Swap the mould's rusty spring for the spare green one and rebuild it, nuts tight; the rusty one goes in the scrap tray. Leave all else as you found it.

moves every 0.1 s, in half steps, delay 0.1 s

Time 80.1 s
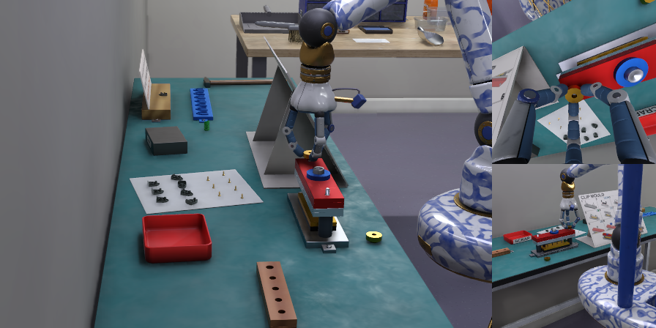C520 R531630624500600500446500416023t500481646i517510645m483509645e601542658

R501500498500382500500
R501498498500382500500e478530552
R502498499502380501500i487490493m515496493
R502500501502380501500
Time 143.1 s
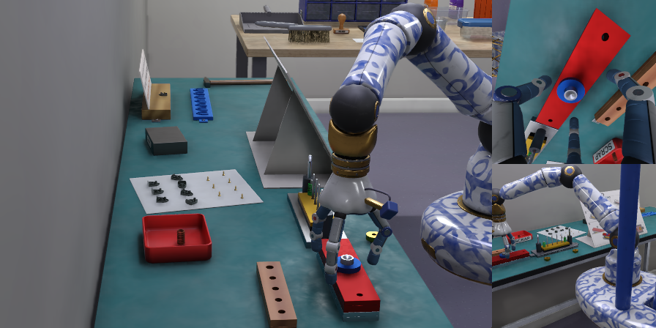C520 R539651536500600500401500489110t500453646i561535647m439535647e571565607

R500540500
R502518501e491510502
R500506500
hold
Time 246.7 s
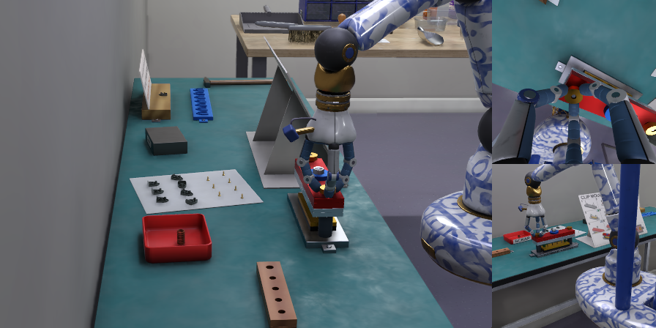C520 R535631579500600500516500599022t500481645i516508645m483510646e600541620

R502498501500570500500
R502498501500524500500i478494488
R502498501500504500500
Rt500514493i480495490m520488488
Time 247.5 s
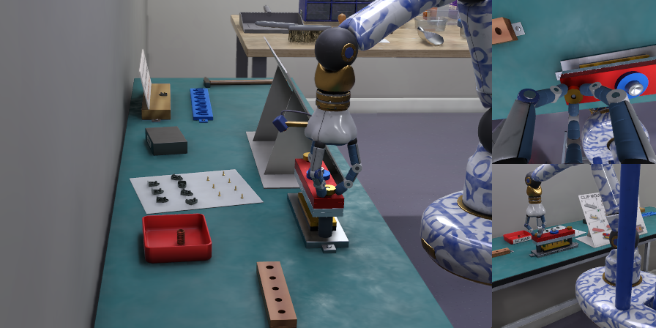C520 R535631579500600500554500584024t500480646i517509646m482510646e601540619

R502498501500450500500t500499499i501501499m499501499
R502498501502420501500t500499499i501501499m499501499
R500500500502394501500m499501500
R500500500500384500500
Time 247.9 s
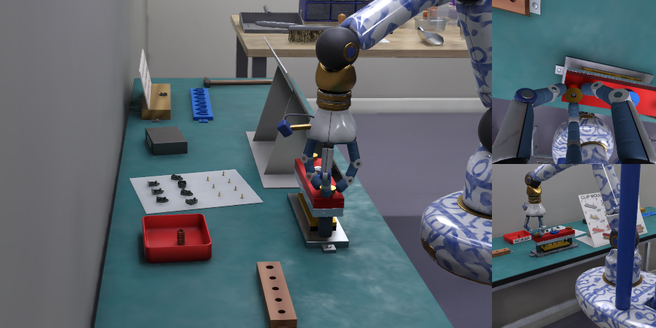C520 R536631579500600501501499600028t500478645i519511645m480511645e600541621

R500500500500380500500
R500498500500380500500
R500498500500380500500
R500500500500380500500t500499501i501500501m499500500
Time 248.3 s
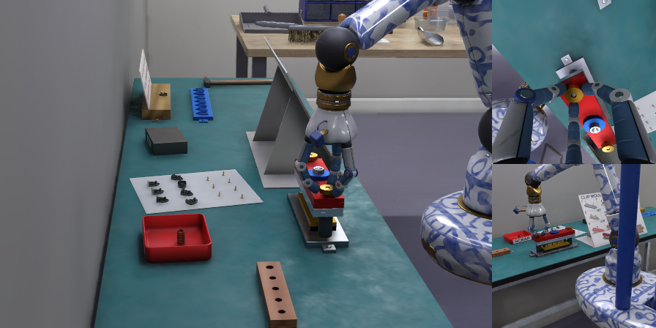C520 R535631579500600500423500563029t500478645i519511645m480511646e599541623

R500500500500380500500e489502518
R500500500500382500500
R500498500500380500500t500499500i501501500m499501500
R500498500502380501500t500499500i501501500
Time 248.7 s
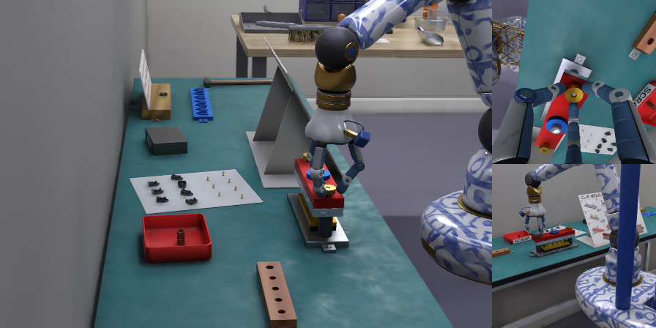C520 R536631579500600500402500478031t500476646i520511646m479511646e596541626

R500500500502382501500i501501501m499501501
R500500500500382500500t500499501i501501501e486506521
R500500500500390500500
R499500502500430500500
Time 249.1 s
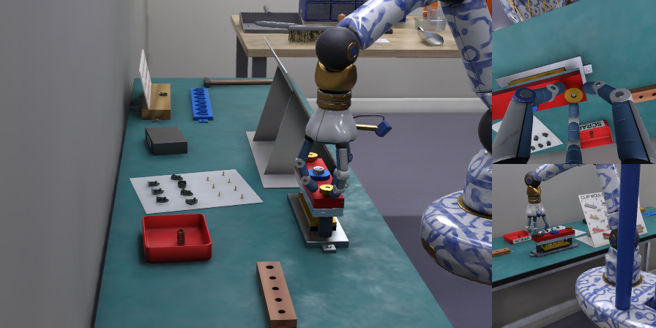C520 R535631579500600500454500411034t500475647i522512647m478512647e594542630

R500498500500476500500
R500498500500496500500
R500500500
Rt500504500i498499500m503499500
R500500500500502500500t500506500i496498500m505498500
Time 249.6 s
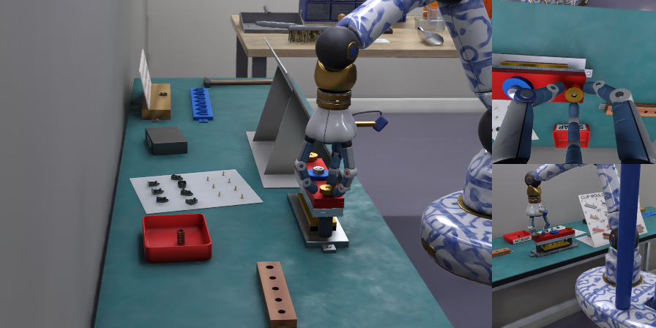C520 R536631579500600500464500407034t500475647i522512647m478512647e594542630

R500500500500508500500m505497500
R500500500500526500500t500503499i497498499m503498499
R500500500500550500500t500508496i491495495m509495495
R501500498500580500500t500513493i484491491m515491491
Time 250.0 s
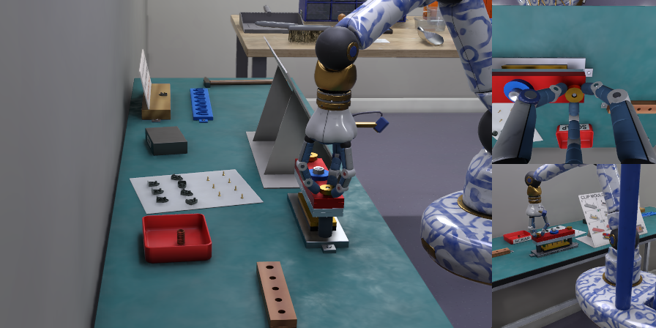C520 R536631579500600500446500416025t500480647i519510646m483510646e594542629

R500498500498606499500t500511494i485493492m513492492
R498498499498616499500t500515492i480491489m518488489
R498498499500620500500t500517492i478491488m520487488
R500496500500620500500m520487488
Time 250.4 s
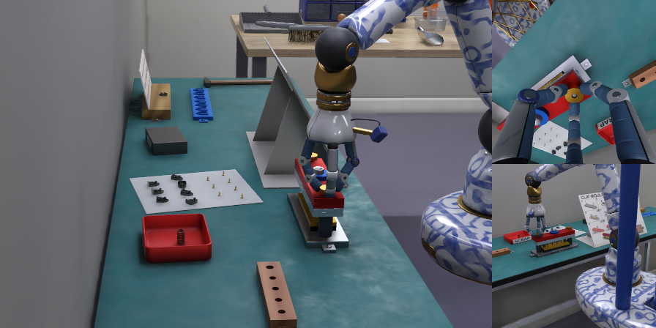C520 R536631579500600500404500472022t500481646i518508645m484510645e597541626

R500496500500620500500t500517491
R500498500500620500500m520487487
R500498500500620500500e506498493
R499496502498620499500t500514493i480494490m517488489
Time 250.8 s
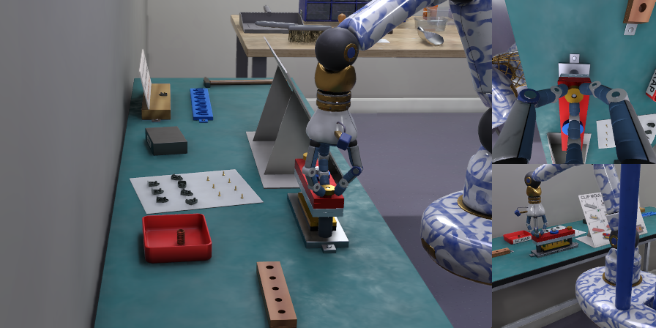C520 R536631579500600500425500567022t500482645i518507645m485512645e598541623

R499496502498620499500t500513494i480496490m515486490
R500498500500620500500t500514493i477498489m515484489
R499498502500614500500t500516492i474498487m516481487
R500498500500470500500i474500487m515478487
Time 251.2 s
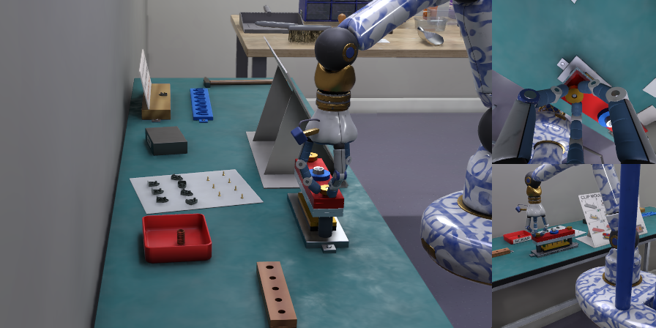C520 R535631579500600500493500600023t500482645i519504645m487515645e600540621

Ri473500487m514476487
Ri475500488
Ri478497489m519482486
hold
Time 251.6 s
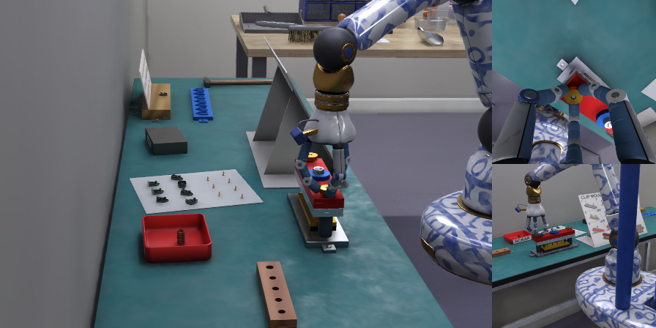C520 R535631579501600500470500595022t500482645i516508644m482511646e599541621

R505500504500512500500
R505500504500546500500i478498489m519481486
R505498504500568500500
R503498503500546500500i475500488m518479486
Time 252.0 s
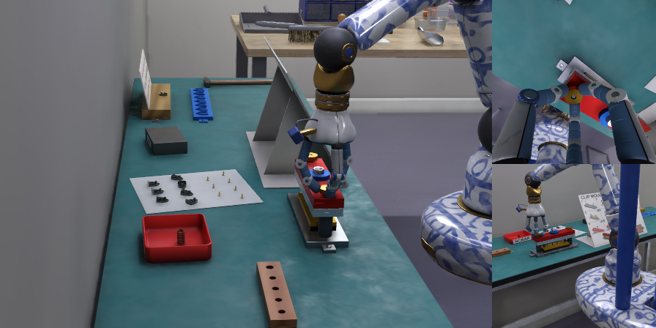C520 R535631579500600500497500600022t500481646i516509645m485513645e600540621

Ri477497489m515477487
R500500500502504501500i480493489m513477488
hold
Ri481492489m512476487
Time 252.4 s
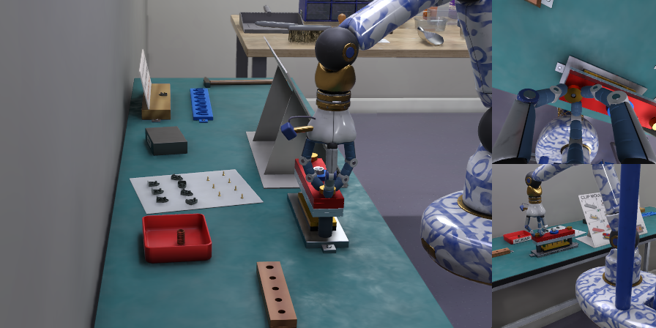C520 R536631579500600500503500600022t500480646i514512645m487513645e600540621

R500500500500504500500t500512495i487495494m510485492
Rt500503499i497499499m502496499
R500500500500506500500t500499500i500501500m499500500
R500500500500506500500t500499500i501501500m498500500
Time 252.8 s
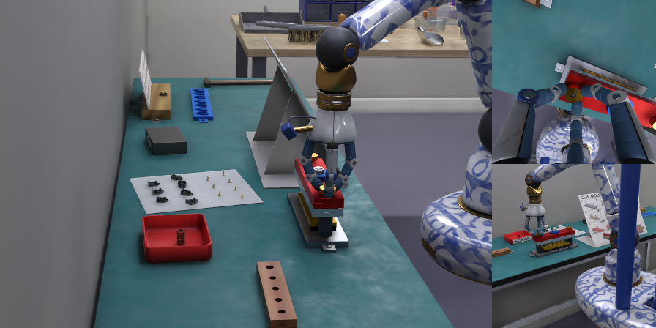C520 R536631579500600500505500600024t500479646i516512645m486514645e600540621

R500496500500506500500t500498500i501501500m498500500
R500482500i501502500m497500500
R502464499t500494500i506503500m493502500
R510442501t500494500i507502501m492501501
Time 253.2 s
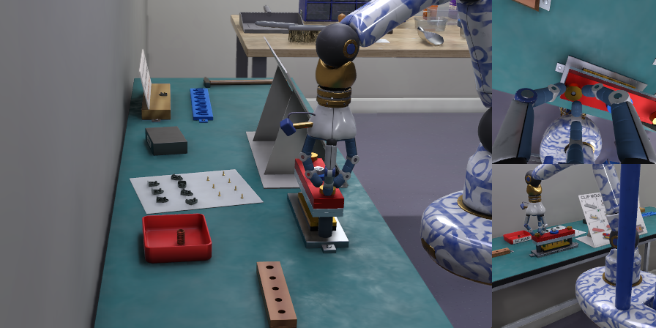C520 R536626579500600500508500600033t500474646i519515645m481515645e602540621

R520426501i507501501m493500501
R536424504
R552428506m497499500
R560440506i502500500
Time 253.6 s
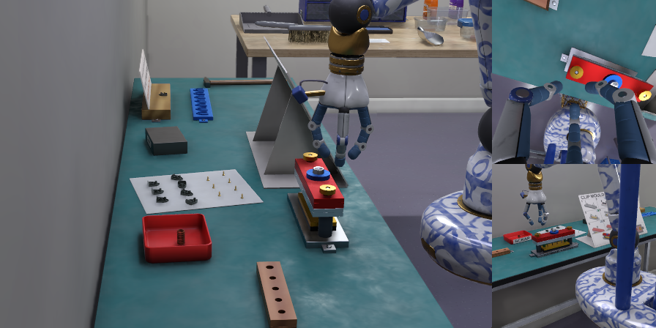C520 R543611580499600500508500600041t500471646i524515646m476515646e612536624

R559454506m499500500
R544468506
R528480504
hold
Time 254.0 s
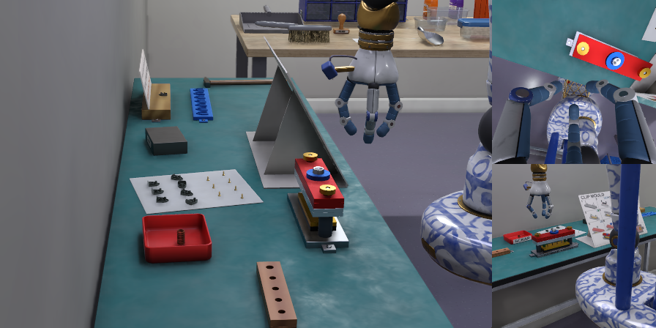C520 R553604581499600500508500600042t500471646i525515646m475515646e621534626

R502498501
hold
hold
hold
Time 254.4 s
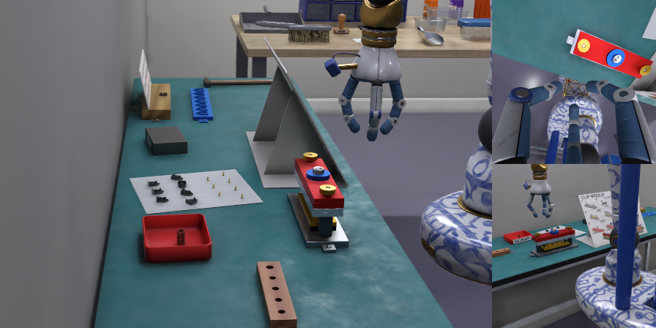C520 R553603581500600500508500600042t500471646i525515646m475515646e621534626

hold
hold
hold
hold
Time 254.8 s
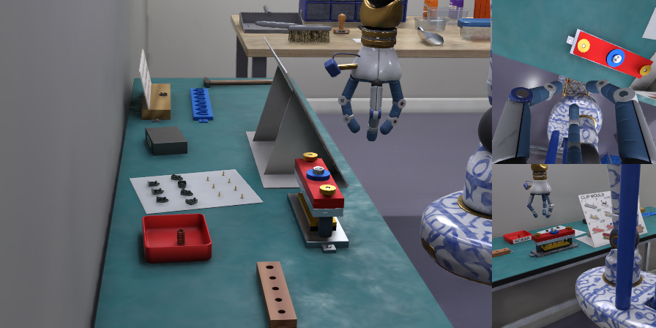C520 R553603581500600500508500600042t500471646i525515646m475515646e621534626

hold
hold
hold
hold
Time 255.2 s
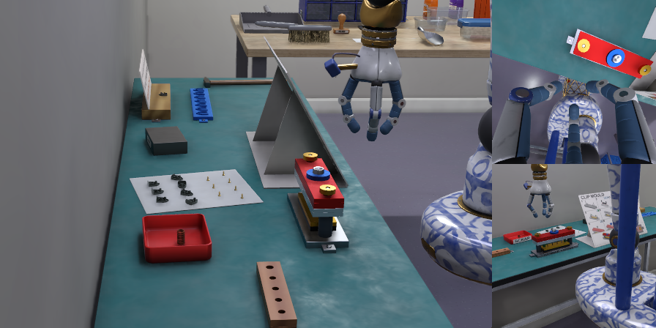C520 R553603581500600500508500600042t500471646i525515646m475515646e621534626

done
